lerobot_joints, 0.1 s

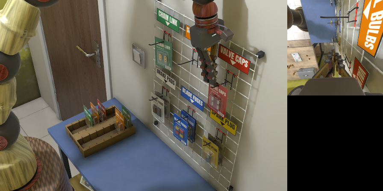R joints 4 14 13 79 -9 67 -105, 669 -86 566, 11 -15 -98, 97 25 7, 0. Torso joints 407. Base. Camera 133 -851 1249, 29 71 -64, 92 -39 -1
{"j1.pos": 4.3, "j2.pos": 14.0, "j3.pos": 13.1, "j4.pos": 78.7, "j5.pos": -8.8, "j6.pos": 67.0, "j7.pos": -105.5, "grip.pos": 0, "t1.pos": 406.5, "forward.pos": 0.0, "left.pos": 0.0, "turn_left.pos": 0.0}

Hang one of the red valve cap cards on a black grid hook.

{"j1.pos": 4.3, "j2.pos": 12.8, "j3.pos": 13.8, "j4.pos": 79.9, "j5.pos": -8.4, "j6.pos": 63.5, "j7.pos": -105.1, "grip.pos": 0, "t1.pos": 406.5, "forward.pos": 0.3, "left.pos": -0.1, "turn_left.pos": 0.0}
